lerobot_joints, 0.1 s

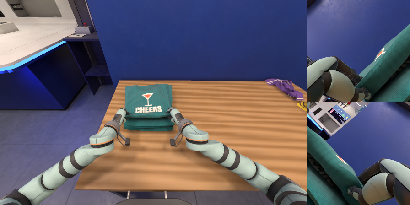R joints 31 39 -42 124 3 -61 74, 515 -81 906, 61 23 -76, 72 26 65, 0, tips 19 35 103, 18 48 106, 6 46 104. L joints 24 39 -35 127 1 -67 76, 515 139 907, 64 -11 -76, -75 13 -65, 2, tips 14 -27 106, 18 -42 105, 3 -40 106. Torso joints 224. Base. Head 0 36. Camera 158 0 1351, 71 0 -70, 0 -100 0
{"right_j1.pos": 30.8, "right_j2.pos": 39.3, "right_j3.pos": -42.2, "right_j4.pos": 123.5, "right_j5.pos": 2.9, "right_j6.pos": -60.7, "right_j7.pos": 74.3, "right_grip.pos": 0, "right_thumb_x.pos": 18.6, "right_thumb_y.pos": 35.2, "right_thumb_z.pos": 102.7, "right_index_x.pos": 17.8, "right_index_y.pos": 48.5, "right_index_z.pos": 105.8, "right_middle_x.pos": 6.2, "right_middle_y.pos": 46.0, "right_middle_z.pos": 104.3, "left_j1.pos": 23.6, "left_j2.pos": 39.4, "left_j3.pos": -35.1, "left_j4.pos": 126.7, "left_j5.pos": 0.7, "left_j6.pos": -66.6, "left_j7.pos": 75.9, "left_grip.pos": 2, "left_thumb_x.pos": 14.0, "left_thumb_y.pos": -26.7, "left_thumb_z.pos": 105.5, "left_index_x.pos": 18.1, "left_index_y.pos": -41.9, "left_index_z.pos": 105.4, "left_middle_x.pos": 3.3, "left_middle_y.pos": -39.9, "left_middle_z.pos": 106.1, "t1.pos": 224.2, "forward.pos": 0.0, "left.pos": 0.0, "turn_left.pos": 0.0, "pan.pos": 0.0, "tilt.pos": 36.0}

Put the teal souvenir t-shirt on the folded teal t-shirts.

{"right_j1.pos": 29.5, "right_j2.pos": 39.2, "right_j3.pos": -42.4, "right_j4.pos": 124.1, "right_j5.pos": 1.7, "right_j6.pos": -60.5, "right_j7.pos": 74.4, "right_grip.pos": 0, "right_thumb_x.pos": 19.0, "right_thumb_y.pos": 68.5, "right_thumb_z.pos": 80.7, "right_index_x.pos": 15.7, "right_index_y.pos": 20.6, "right_index_z.pos": 90.3, "right_middle_x.pos": 4.6, "right_middle_y.pos": 33.8, "right_middle_z.pos": 98.2, "left_j1.pos": 22.2, "left_j2.pos": 39.3, "left_j3.pos": -35.3, "left_j4.pos": 127.3, "left_j5.pos": -0.2, "left_j6.pos": -66.5, "left_j7.pos": 76.0, "left_grip.pos": 0, "left_thumb_x.pos": 18.7, "left_thumb_y.pos": -71.3, "left_thumb_z.pos": 78.9, "left_index_x.pos": 14.1, "left_index_y.pos": -14.7, "left_index_z.pos": 88.4, "left_middle_x.pos": 5.1, "left_middle_y.pos": -24.1, "left_middle_z.pos": 96.2, "t1.pos": 224.1, "forward.pos": 0.0, "left.pos": 0.0, "turn_left.pos": 0.0, "pan.pos": 0.0, "tilt.pos": 36.1}
